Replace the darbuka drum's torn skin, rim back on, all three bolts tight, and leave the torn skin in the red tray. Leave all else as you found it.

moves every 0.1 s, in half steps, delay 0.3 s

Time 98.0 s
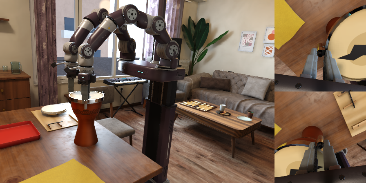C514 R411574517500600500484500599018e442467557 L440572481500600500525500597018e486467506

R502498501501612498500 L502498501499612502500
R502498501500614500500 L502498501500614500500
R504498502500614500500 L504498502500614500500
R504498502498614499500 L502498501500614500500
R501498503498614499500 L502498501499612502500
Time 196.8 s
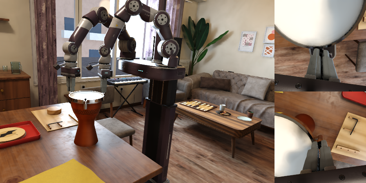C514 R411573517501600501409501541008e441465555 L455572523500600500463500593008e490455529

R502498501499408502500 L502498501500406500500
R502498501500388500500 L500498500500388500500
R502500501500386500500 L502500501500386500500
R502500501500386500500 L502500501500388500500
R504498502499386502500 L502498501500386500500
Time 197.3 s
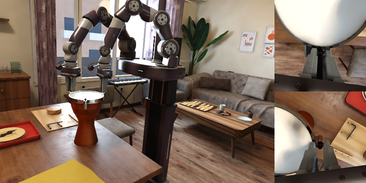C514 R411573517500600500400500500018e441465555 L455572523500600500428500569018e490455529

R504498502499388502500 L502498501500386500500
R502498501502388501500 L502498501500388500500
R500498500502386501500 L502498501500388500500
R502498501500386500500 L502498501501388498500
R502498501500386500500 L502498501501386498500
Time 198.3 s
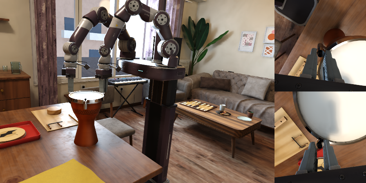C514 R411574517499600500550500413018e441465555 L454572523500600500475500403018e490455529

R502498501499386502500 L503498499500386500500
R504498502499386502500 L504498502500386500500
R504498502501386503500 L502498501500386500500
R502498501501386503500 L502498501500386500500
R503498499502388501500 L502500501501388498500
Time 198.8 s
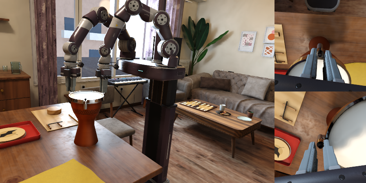C514 R411574517500600499600500499018e441465555 L455572523500600500571500430018e490455529

R502498501500388500500 L502500501501388498500
R502498501500386500500 L502498501500386500500
R502498501499386502500 L502498501500388500500
R502498501499386502500 L502498501500386500500
R502498501499388502500 L502498501500386500500
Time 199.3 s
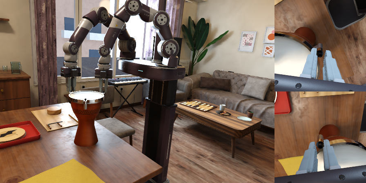C514 R411574517501600499551500586018e441465555 L454572523501600500596499526018e490455529

R502498501501388503500 L502498501500388500500
R504498502502394501500 L502498501498394499500
R504498502500434500500 L502498501498434499500
R502500501500476500482 L502500501500476500482
R502498501500500500500 L502500501500500500500
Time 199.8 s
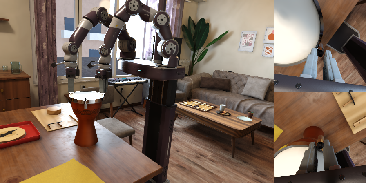C514 R411573517500600500451500587018e441465555 L454572523500600501526499597018e490455529

R502498501500514500500 L502498501500516500500
R502498501498552499500 L502498501499552502500
R502498501498590499500 L502498501499590502500
R502498501500610500500 L502498501500610500500
R502498501500614500500 L502498501500614500500
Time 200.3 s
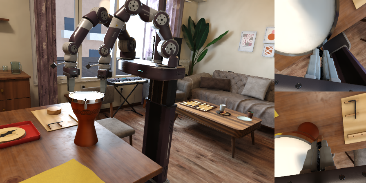C514 R411574517501600500442500581009e441465555 L454572523500600500515500599009e490455529

R503498499500614500500 L502498501502612501500
R503498499500612500500 L502498501502610501500
R503498499498612499500 L502498501500614500500
R503498499498612499500 L504498502500612500500
R503498499499612497500 L504498502500612500500
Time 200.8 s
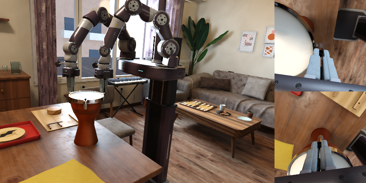C514 R411574517500600500538500593009e441465555 L454572523500600500591500541009e490455529

R503498499498612499500 L504498502500612500500
R503498499498612499500 L504498502500612500500
R502498501498614499500 L504498502500614500500
R502498501498614499500 L504498500500614500500
R500498500500612500500 L504498500500612500500
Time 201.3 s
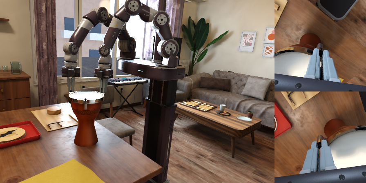C514 R411574517499600500599501515009e441465555 L454572523500600500582500442009e490455529

R500498500501612498500 L504498500500612500500
R500498500498612499500 L504498500500612500500
R500498500498612499500 L504498500500612500500
R500498500500612500500 L504498500500612500500
R500498500500612500500 L504498500500612500500
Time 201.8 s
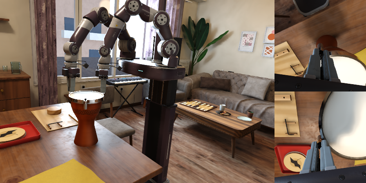C514 R411574517500600501563501423009e441465555 L454572523500600500492500400009e490455529

R500498500499614502500 L504498500500614500500
R499498502499612502500 L503498499500612500500
R499498502500612500500 L503498499499612502500
R501498503500612500500 L502498501499612502500
R501498503500614500500 L504498502497614501500
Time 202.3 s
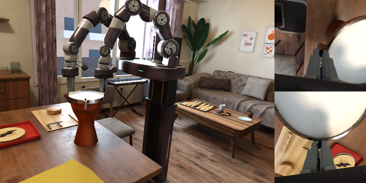C514 R411574517500600501465501406009e441466555 L454572523500600500410500457009e490455529

R502498501500612500500 L504498502499612502500
R502498501500614500500 L502498501500612500500
R502498501500614500500 L502498501500612500500
R502498501500604500500 L502498501499606502500
R502498501500566500500 L502498501501566503500
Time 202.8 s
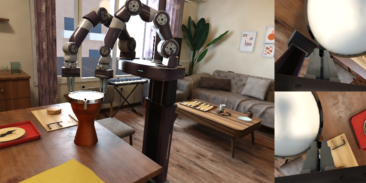C514 R411574517501600501402501482009e441466555 L454572523500600500417500556009e490455529

L502498501502526501500
hold
hold
R502498501499454502510 L502498501500452500510
R502498501499408502508 L502498501500406500508
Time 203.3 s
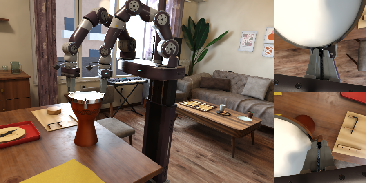C514 R411574517501600501409500542009e441466555 L454572523500600500464500593009e490455529

R504500502500388500500 L504498502500388500500
R504498502500386500500 L502498501500386500500
R502498501500386500500 L502500501501386498500
R502498501500386500500 L502500501501386498500
R502498501502388501500 L502498501500388500500
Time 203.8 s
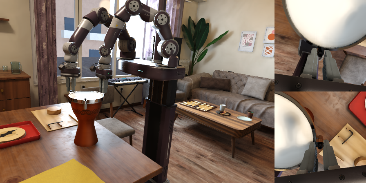C514 R411574517500600501402500480017e441466555 L455572523500600500415500553017e490455529

R502498501501386503500 L502498501500386500500
R502498501499386502500 L504498502500386500500
R502498501500386500500 L502498501501386498500
R501498503500386500500 L502498501501388498500
R502498501500386500500 L502500501501388498500
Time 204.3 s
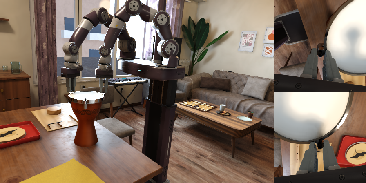C514 R411574517499600501469500405017e441466555 L454572523500600500412500453017e490455529

R502498501502386501500 L504500502500386500500
R502498501501388503500 L502498501498386499500
R504498502499386502500 L502498501501386498500
R504498502500386500500 L502498501500386500500
R502498501502388501500 L502498501500386500500
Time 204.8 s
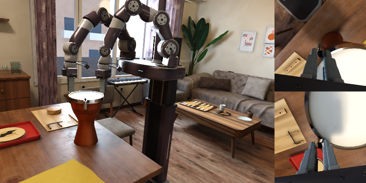C514 R411574517499600500567500425017e441466555 L455572523500600500496500400017e490455529

R502498501501388503500 L502498501500388500500
R502498501499386502500 L502498501500386500500
R502498501500386500500 L504498502500386500500
R502498501502386501500 L504498502500386500500
R502498501501388503500 L502500501500388500500
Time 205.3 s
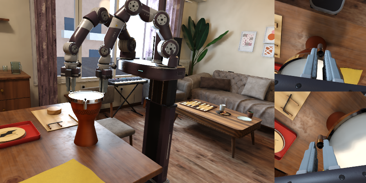C514 R411574517500600499598501520017e441466556 L454572523500600500584500446017e490455529

R504498502499386502500 L502500501500386500500
R504498502500386500500 L502498501500386500500
R502498501502386501500 L502498501500386500500
R502498501499388502500 L502498501500388500500
R502498501499388502500 L502498501500388500500
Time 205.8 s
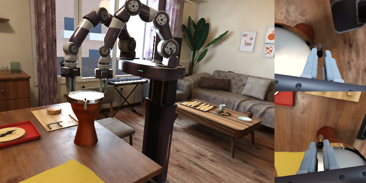C514 R411574517501600499532500595017e441466556 L454572523500600500589500546017e490455529

R502498501499394502500 L502498501500394500500
R502498501500432500500 L502498501500432500500
R502498501500476500483 L502498501500476500483
R502498501500500500500 L502498501500502500500
R502498501500514500500 L502500501500516500500
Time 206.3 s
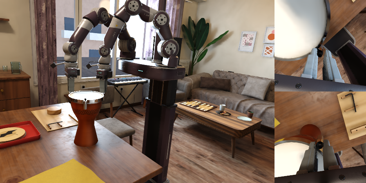C514 R411574517501600500439500579017e441466556 L454572523500600500511500599017e490455529

R502498501500552500500 L502500501499552502500
R502498501500590500500 L502500501499590502500
R502498501500610500500 L502500501500610500500
R502498501500614500500 L502500501500612500500
R502498501500612500500 L502500501500612500500
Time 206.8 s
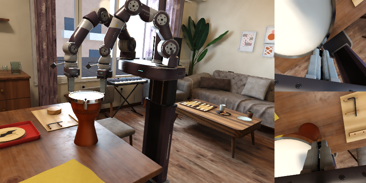C514 R411574517501600500456500590008e441466556 L454572523500600500532500595008e490455529

R502498501498612499500 L502500501500612500500
R502498501498612499500 L502500501502612501500
R502500501501614498500 L502500501502612501500
R502498501501612498500 L502500501499612502500
R502498501498612499500 L502500501499614502500
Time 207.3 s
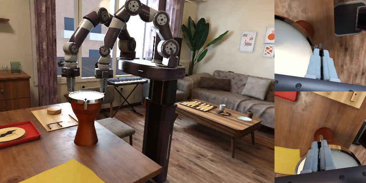C514 R411574517500600499555501583008e441466556 L454572523500600500598500521008e490455529

R502498501498614499500 L502500501500614500500
R502498501501612498500 L502500501500612500500
R502498501501612498500 L502500501499612502500
R502500501498612499500 L502500501499612502500
R502498501498612499500 L502500501500612500500
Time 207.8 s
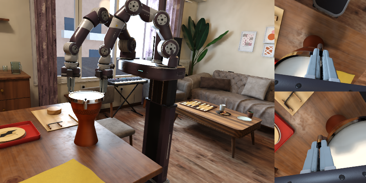C514 R411574517500600499600500494008e442466556 L454572523500600500568500426008e490455529

R502498501500612500500 L502500501500612500500
R502498501500612500500 L502500501500612500500
R502498501498614499500 L502500501499614502500
R502500501498612499500 L502500501499612502500
R502500501498614499500 L502500501499614502500
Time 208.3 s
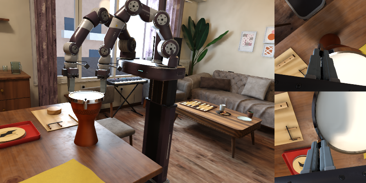C514 R411574517499600500546501411008e442466555 L454572523500600500471500404008e490455529

R502498501500614500500 L502500501500614500500
R502498501500612500500 L502500501500612500500
R502498501498612499500 L502498501499612502500
R502500501498614499500 L502500501499614502500
R502500501500614500500 L502500501500614500500
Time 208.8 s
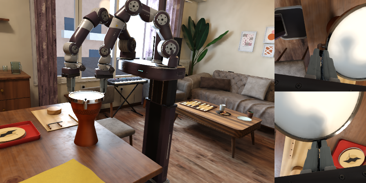C514 R411574517500600501447501415008e442466555 L454572523500600500403500476008e490455529

R502500501500612500500 L502500501500612500500
R502498501500610500500 L502500501501610503500
R502498501500604500500 L502498501501604503500
R502498501500566500500 L502498501500566500500
R502498501498526499500 L502498501500526500500
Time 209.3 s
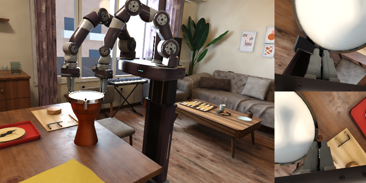C514 R411574517500600501400500503008e441467555 L454572523500600500431500572008e490455529

hold
hold
R502498501500500500510 L502498501500500500510
hold
hold
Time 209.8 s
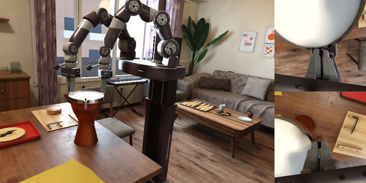C514 R411574517501600500409501542008e441466556 L454572523500600500464500593008e490455529

hold
R502500501500492500500 L504498502500492500500
R502498501501452503500 L504490502500456500500
R502498501501412503500 L502480501500418500500
R504498502500392500500 L503474499500400500500
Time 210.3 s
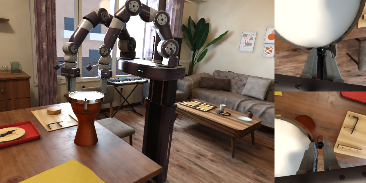C514 R411574517501600500408501540018e441467555 L454572523500600500462500593018e490455529

R504498502500388500500 L504474497500396500500
R502498501500386500500 L503474495500394500500
R502498501500386500500 L506476489501394498500
R502498501500386500500 L507484483501396498500
R502498501499386502500 L507494479501396498500
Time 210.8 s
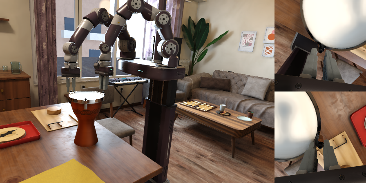C514 R411574517500600501413500450018e441466555 L455566522499600500405499531018e493451529

R502500501499388502500 L507498474499396497500
R502498501502388501500 L509498471499396497500
R502498501502386501500 L509498466500394500500
R502498501500386500500 L507500463500394500500
R502498501500388500500 L505500462498396499500
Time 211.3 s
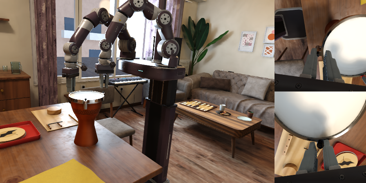C514 R411574517500600500499500400018e442466555 L456564516500600500420500440018e495450526

R502498501499388502500 L501498462498396499500
R502498501499386502500 L499498461500396500500
R504498502502386501500 L494498460500396500500
R502498501502386501500 L493500459500394500500
R502498501499388502500 L490500460500396500500
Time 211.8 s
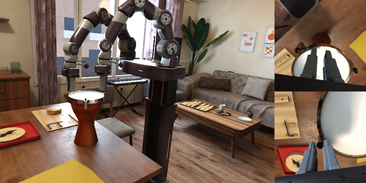C514 R411574517500600499586500449018e442466556 L457564506500600500504500400018e495451520

R502498501499388502500 L486498460500396500500
R501498503501386503500 L484498464500394500500
R502498501502386501500 L482498467500396500500
R502498501500386500500 L477498467500396500500
R502498501499386502500 L474500468500396500500
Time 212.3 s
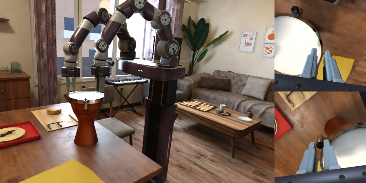C514 R411574517500600499587500549018e442466556 L454565495500600500585500447018e494453514

R501498503499386502500 L475498470500396500500
R504498502502386501500 L475498475500394500500
R502498501500388500500 L475498479500396500500
R502498501499388502500 L475498479500396500500
R501498503499396502500 L477498483500396500500
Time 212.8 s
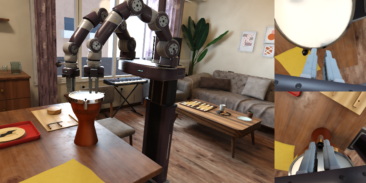C514 R411574517501600500500500600018e441467556 L447565486500600501591500541018e490458509

R501498503500434500500 L480498487498396499500
R502498501500474500500 L485498490498396499500
R502498501 L489500494500396500500
L493498496500402500500
L498498499500438500500
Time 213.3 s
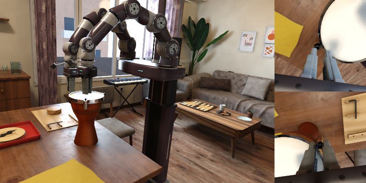C514 R411574517501600500435500576018e441467556 L441565482501600500519500598018e487462507

hold
hold
L502498501500500500500
hold
L502500501
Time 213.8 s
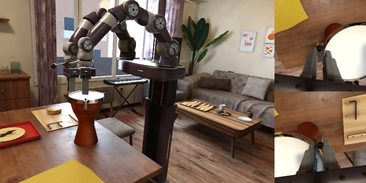C514 R411574517501600500435500576018e441467556 L440564481500600500473500596018e487462507

L504508502
L506516501
L506524501
L504530500497498501500
L504524500
L504514502
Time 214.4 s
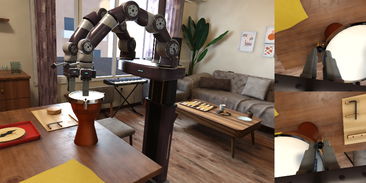C514 R411574517501600500435500576018e441467556 L441568481500600501473499596018e486464506

hold
hold
hold
R502498501500500500482 L502498501500500500482
hold
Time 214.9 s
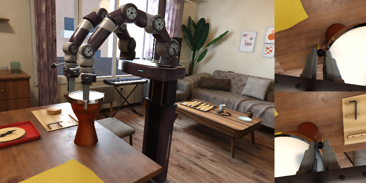C514 R411574517501600500435500576018e441467556 L441572481500600500472500596018e485466506

hold
hold
R502498501500526500500 L502498501500524500500
R502498501500570500500 L502498501500568500500
R502498501498600499500 L502498501500600500500
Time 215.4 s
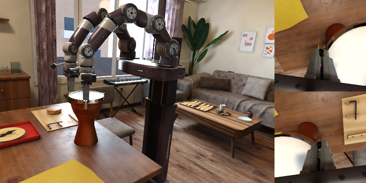C514 R411574517501600500435500576009e441467556 L441572481500600500472501596008e485466506

R502498501498612499500 L502500501501612503500
R502498501500614500500 L501500503501614503500
R502498501500614500500 L501500503500614500500
R502498501500614500500 L503500504500614500500
R502498501498612499500 L503500504500614500500
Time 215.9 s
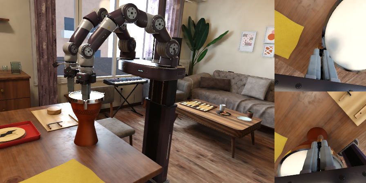C514 R411574517500600500514500599009e441466556 L441572480499600500553500585008e485466505

R502498501498612499500 L503500504500614500500
R502498501498614499500 L503500504500614500500
R502498501499614497500 L504500505500612500500
R502498501499614497500 L504500505500614500500
R501498503500614500500 L504500505500614500500
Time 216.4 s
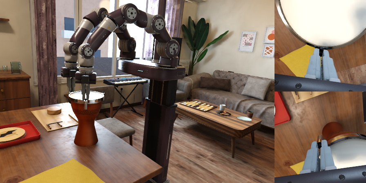C514 R411574517499600499592501538009e442466556 L441572480500600500600500497008e485467505

R501498503500612500500 L503500504500614500500
R501498503498614499500e494498494 L503500504500614500500e496506498
R501498503498614499500 L505500503500614500500
R501498503500614500500 L504500502499614502500
R501498503501612498500 L505500503499612502500
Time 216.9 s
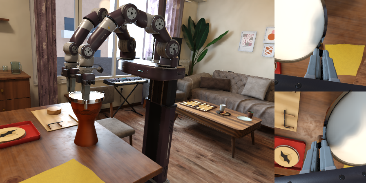C514 R411574517499600500579500439009e442466555 L440572480500600500547500412008e485467506

R501498503500614500500 L504500500500614500500
R501498503500614500500 L504500500498614499500
R501498503500614500500 L504500500497614501500
R501498503498614499500 L504500500497614501500
R501498503500614500500 L504500497497614501500
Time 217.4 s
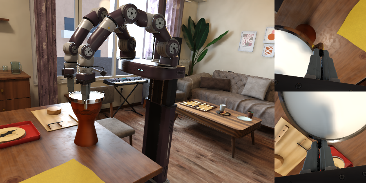C514 R411574517500600501487501401009e441466555 L440572481500600501448501415008e485467506

R501498503500612500500 L504500497497612501500
R503498504500614500500 L504500497499614502500
R501498503500614500500 L504500497499614502500
R501498503500614500500 L501500498497614501500
R501498503500612500500 L501500498497612501500
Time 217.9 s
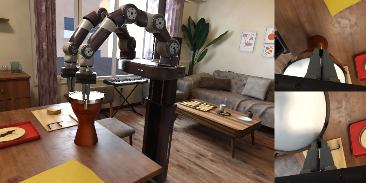C514 R411574517500600500408500462009e441466555 L441572481500600501400500502008e485467506

R501498503500588500500 L501500498499588502500
R501498503500546500500 L501500498499546502500
hold
hold
R501498503500452500510 L500500500500452500510
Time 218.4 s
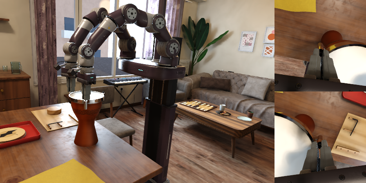C514 R411574517500600500409500541009e441466555 L441572481500600500434500575008e485467506

R501498503500406500508 L500500500500406500500
R501498503502388501500 L502500501500388500500
R502498501502386501500 L502496501501386498500
R502498501500386500500 L504496502501386498500
R502498501500386500500 L504498502499386497500
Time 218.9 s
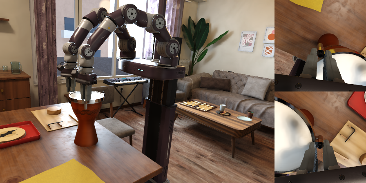C514 R411574517500600501401500490017e441466555 L441572481500600500405500531018e485467506

R502498501499386502500 L502498501499386497500
R502500501499386502500 L502498501500386500500
R501500503500386500500 L502498501500386500500
R503498504502386501500 L501500503501386498500
R502498501502388501500 L501500503501388498500
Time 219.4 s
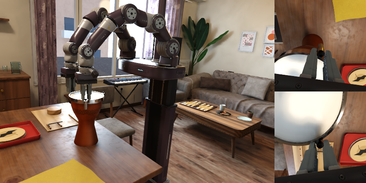C514 R411574517499600500459500409017e441466555 L441572480500600500426500433018e485467506

R502498501500388500500 L502498501500388500500
R502498501500386500500 L502496501500386500500
R501498503500386500500 L502498501500386500500
R502498501499386502500 L502498501501388498500
R502498501499386502500 L502498501501386498500
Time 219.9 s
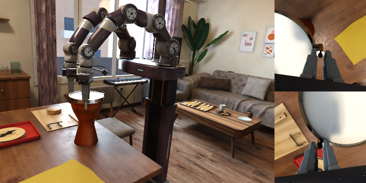C514 R411574517500600500559500419017e441466555 L441572481500600500521500402018e485467506

R502498501501388503500 L502498501500386500500
R502498501502388501500 L501498503500388500500
R502498501502386501500 L503498504500386500500
R502498501499386502500 L502498501500386500500
R503498504499386502500 L502498501500386500500
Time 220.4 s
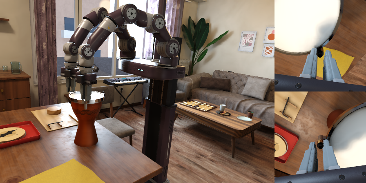C514 R411574517500600500600500509017e441466555 L441572481500600500595500468018e485467506

R503498504500386500500 L502498501500386500500
R502498501502388501500 L502498501500388500500
R500498500499386502500 L502498501500386500500
R502498501499386502500 L502498501500386500500
R501498503499386502500 L502498501500386500500
